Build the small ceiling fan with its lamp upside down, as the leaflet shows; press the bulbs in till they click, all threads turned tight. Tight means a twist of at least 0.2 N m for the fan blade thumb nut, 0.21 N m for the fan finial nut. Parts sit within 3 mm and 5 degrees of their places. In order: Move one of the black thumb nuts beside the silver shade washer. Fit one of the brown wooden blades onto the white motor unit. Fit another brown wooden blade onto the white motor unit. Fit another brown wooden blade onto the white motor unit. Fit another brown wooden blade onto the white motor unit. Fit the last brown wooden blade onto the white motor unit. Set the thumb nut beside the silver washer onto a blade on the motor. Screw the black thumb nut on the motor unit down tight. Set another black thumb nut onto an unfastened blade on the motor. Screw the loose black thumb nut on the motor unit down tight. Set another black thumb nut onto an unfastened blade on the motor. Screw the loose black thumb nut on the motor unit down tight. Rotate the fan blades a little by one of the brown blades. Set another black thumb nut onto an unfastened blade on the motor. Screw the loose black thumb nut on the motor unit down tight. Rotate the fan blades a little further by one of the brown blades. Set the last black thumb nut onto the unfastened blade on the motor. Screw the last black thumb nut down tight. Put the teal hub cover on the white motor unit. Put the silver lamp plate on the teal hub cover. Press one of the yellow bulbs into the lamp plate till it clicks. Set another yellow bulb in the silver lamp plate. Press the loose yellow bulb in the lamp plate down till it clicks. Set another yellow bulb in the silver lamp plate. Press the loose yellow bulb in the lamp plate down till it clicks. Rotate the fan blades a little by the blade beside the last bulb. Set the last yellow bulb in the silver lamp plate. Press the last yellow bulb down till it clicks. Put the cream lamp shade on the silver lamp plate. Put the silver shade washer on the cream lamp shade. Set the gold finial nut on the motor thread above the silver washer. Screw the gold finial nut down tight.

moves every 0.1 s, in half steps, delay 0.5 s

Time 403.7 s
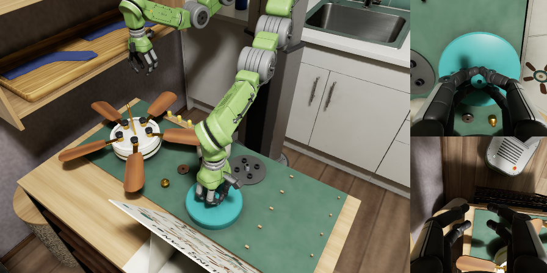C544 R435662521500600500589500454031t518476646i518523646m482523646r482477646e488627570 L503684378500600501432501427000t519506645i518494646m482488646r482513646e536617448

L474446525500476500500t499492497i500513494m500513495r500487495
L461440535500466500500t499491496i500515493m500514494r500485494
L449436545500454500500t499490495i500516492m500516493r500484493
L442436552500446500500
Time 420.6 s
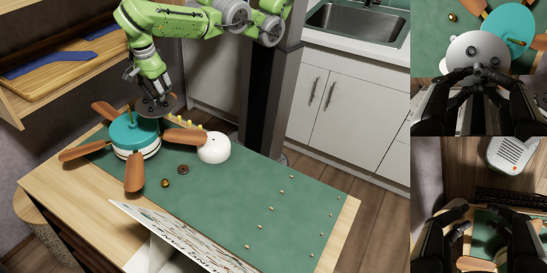C544 R435662521500600500589500454031t518476646i518523646m482523646r482477646e488627570 L461635438509599511422500563013t519513646i518484646m482495645r482506645e518589474

L455498514
L474500508
L491506504498500503500
L499508502
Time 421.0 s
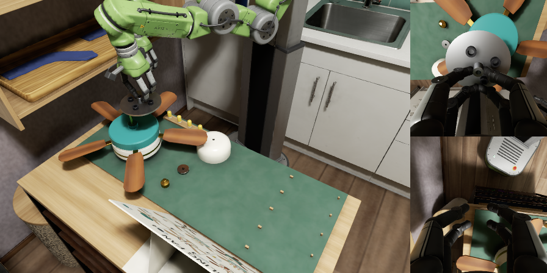C544 R434662521500600500589500454031t518476646i518523646m482523646r482477646e488628570 L450635440509599511422500563013t519513646i518484646m482495645r482506645e509589473

L502510501
L502508501
hold
hold
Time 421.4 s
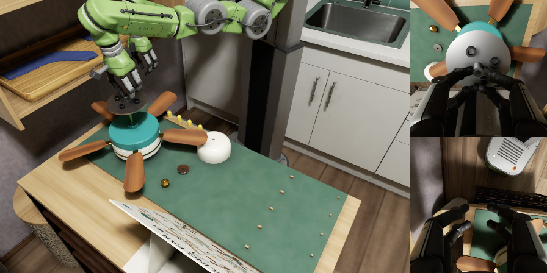C544 R434663521500600500589500454031t518476646i518523646m482523646r482477646e488627570 L438635443509599512422500563013t519513646i518484646m482495645r482506645e500588472

hold
hold
hold
L504498500
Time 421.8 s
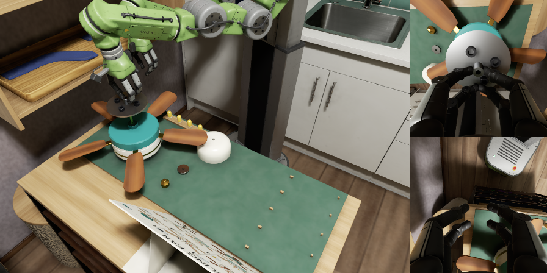C544 R434662521500600500589500454031t518476646i518523646m482523646r482477646e488627570 L438638443508599511422499563013t519513646i518484646m482495645r482506645e500590472

L506498501
hold
hold
hold
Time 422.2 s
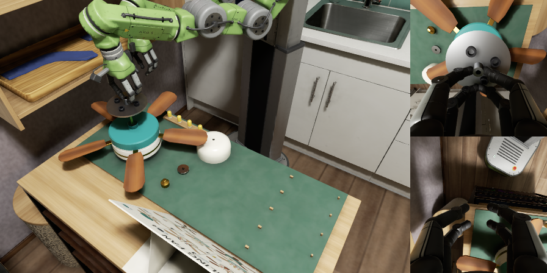C544 R434662521500600500589500454031t518476646i518523646m482523646r482477646e488627570 L438638443508599511422499563013t519513646i518484646m482495645r482506645e500590472

L504508500
L504522500
L503538502
L502548501
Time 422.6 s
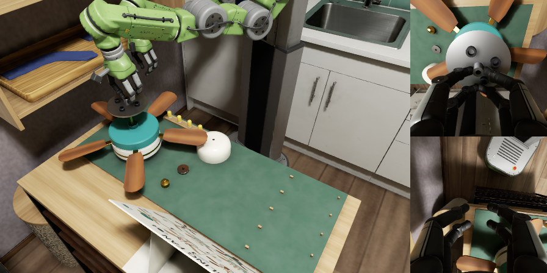C544 R434663521500600500589500454031t518476646i518523646m482523646r482477646e488627570 L439638443508599511422499563013t519513646i518485646m482495645r482506645e501591472

L503554499
L504550500
L503544502
L503534502
